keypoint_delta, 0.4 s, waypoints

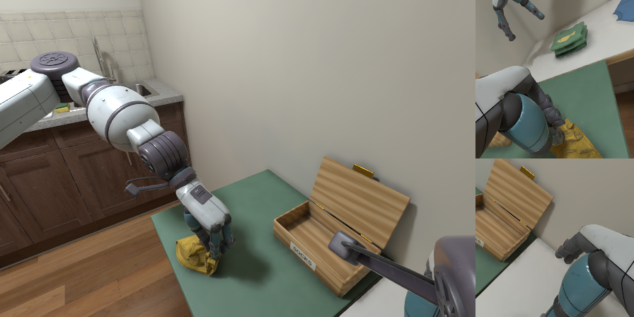R 218 346 145, 0 100 0, 75 0 66, 119, tips 21 -14 152, 30 130 154, 6 130 155. L -66 465 368, 12 99 -9, -82 15 56, 0, tips 22 -42 153, 31 -61 154, 9 -59 154. Camera 1352, -2 51 86, 100 3 0

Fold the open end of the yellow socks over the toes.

R500500500501500500501501500 L434493561530494468524487464t504463484i497526487m498511494
